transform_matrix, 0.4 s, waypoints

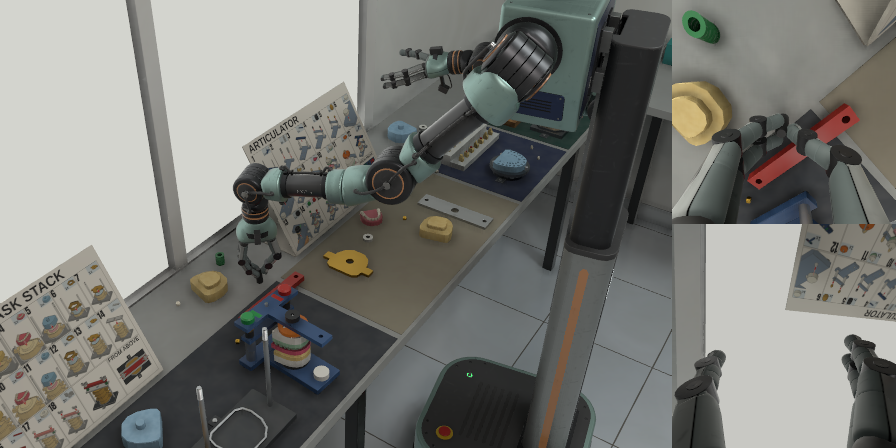R 474 -245 1134, 97 4 -25, -7 99 -12, 126, tips 0 -75 146, 12 74 147, -12 74 147. L 575 332 853, 0 0 -100, -84 -54 0, 2, tips 0 11 145, 12 -8 146, -12 -8 146. Base. Camera -176 1540 2019, 34 -73 -59, -91 -42 0
right matrix: -0.239 -0.069 0.968 0.474 -0.134 0.990 0.038 -0.245 -0.962 -0.121 -0.246 1.134; gripper: 0.126; thumb: 0.000 -0.075 0.146; index: 0.012 0.074 0.147; middle: -0.012 0.074 0.147
left matrix: 0.542 -0.841 -0.001 0.575 -0.841 -0.542 0.002 0.332 -0.003 0.000 -1.000 0.853; gripper: 0.002; thumb: 0.000 0.011 0.145; index: 0.012 -0.008 0.146; middle: -0.012 -0.008 0.146
base: 0.000 0.000 0.000

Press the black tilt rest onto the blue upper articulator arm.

right matrix: -0.238 -0.069 0.969 0.474 -0.134 0.990 0.038 -0.245 -0.962 -0.121 -0.245 1.135
left matrix: 0.806 -0.592 -0.013 0.517 -0.592 -0.806 0.005 0.416 -0.013 0.004 -1.000 0.969; gripper: 0.000; thumb: 0.000 0.001 0.141; index: 0.012 0.001 0.143; middle: -0.012 0.000 0.143
base: 0.000 0.000 -0.001
